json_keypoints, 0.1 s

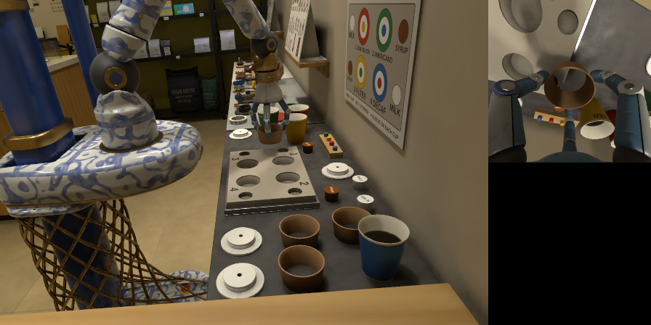R 428 171 96, 0 0 -100, 17 99 0, 72, tips 0 -44 146, 38 22 146, -38 22 146. Base. Camera 369 -808 453, -3 90 -43, 100 -1 -9
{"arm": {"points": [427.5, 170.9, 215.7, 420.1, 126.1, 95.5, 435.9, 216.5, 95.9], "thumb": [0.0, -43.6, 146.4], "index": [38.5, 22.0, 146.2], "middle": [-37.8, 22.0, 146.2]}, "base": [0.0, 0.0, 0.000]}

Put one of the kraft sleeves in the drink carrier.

{"arm": {"points": [438.9, 120.9, 214.9, 428.5, 83.1, 95.1, 449.4, 157.0, 94.6], "thumb": [0.0, -33.3, 144.8], "index": [24.3, 14.5, 143.6], "middle": [-24.7, 14.4, 143.6]}, "base": [0.0, 0.2, 0.000]}
